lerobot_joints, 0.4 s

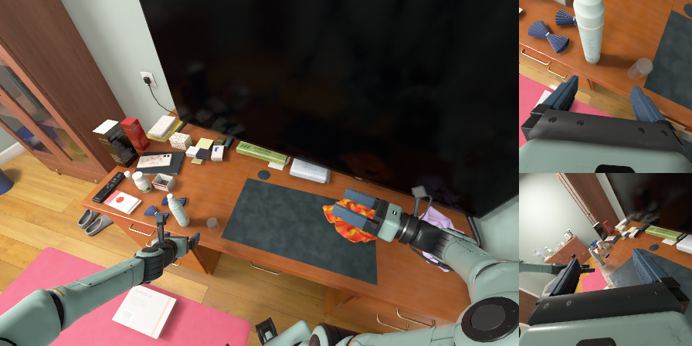R joints 37 -21 -36 131 69 87 67, 187 -366 340, 89 44 -12, 37 -85 -39, 94. L joints 8 26 23 122 54 -16 93, 426 55 92, 57 -30 -77, -48 -88 -1, 94. Torso joints 285. Camera 25 -36 804, 57 -30 -76, -47 -88 0
{"right_j1.pos": 36.6, "right_j2.pos": -20.6, "right_j3.pos": -36.4, "right_j4.pos": 131.5, "right_j5.pos": 68.8, "right_j6.pos": 87.2, "right_j7.pos": 67.3, "right_grip.pos": 100, "left_j1.pos": 8.1, "left_j2.pos": 26.2, "left_j3.pos": 23.2, "left_j4.pos": 122.4, "left_j5.pos": 53.6, "left_j6.pos": -16.2, "left_j7.pos": 93.3, "left_grip.pos": 100, "t1.pos": 285.0}

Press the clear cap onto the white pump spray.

{"right_j1.pos": 36.6, "right_j2.pos": -20.7, "right_j3.pos": -36.4, "right_j4.pos": 131.5, "right_j5.pos": 68.8, "right_j6.pos": 87.2, "right_j7.pos": 67.3, "right_grip.pos": 100, "left_j1.pos": 7.1, "left_j2.pos": 34.7, "left_j3.pos": 35.8, "left_j4.pos": 122.9, "left_j5.pos": 50.4, "left_j6.pos": -34.9, "left_j7.pos": 101.8, "left_grip.pos": 100, "t1.pos": 285.0}
